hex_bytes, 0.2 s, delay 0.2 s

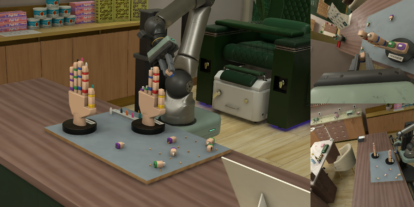R 62 442 1769, 24 56 -79, -66 69 29, 18. Base. Camera 670, 1 30 95, 100 -3 0

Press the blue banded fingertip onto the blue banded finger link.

8758027BE8807F4623FFB800800800
